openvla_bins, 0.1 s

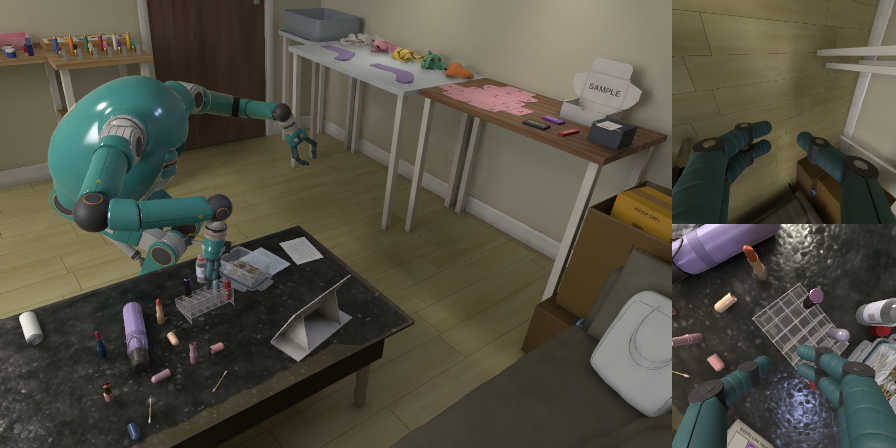R -361 158 1449, -22 86 46, -7 -48 87, 28, tips 0 -23 145, 12 22 147, -12 22 147. L -112 -274 2126, 43 71 56, 77 -61 17, 27, tips 0 23 145, 12 -21 146, -12 -21 146. Base. Camera 1438, 6 -86 -51

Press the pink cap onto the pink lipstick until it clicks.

134 142 115 131 107 125 56 128 128 128 128 128 128 128 128 128 128 128 128 128 128 128 56 128 128 128 128 128 128 128 128 128 128 128 128
